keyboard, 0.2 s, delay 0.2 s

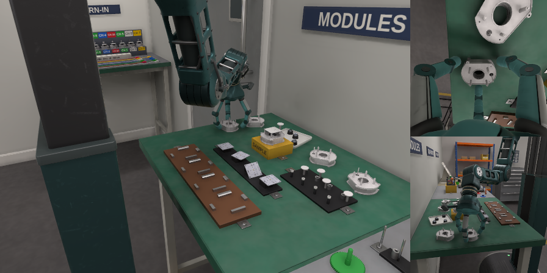R 81 407 1004, 0 100 0, 8 0 -100, 77, tips 0 -47 152, 41 24 152, -41 24 152. Base. Camera 429, -1 42 91, 100 2 0

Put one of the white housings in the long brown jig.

> x24 thumb 0 8 0 index -5 -3 0 middle 5 -3 0
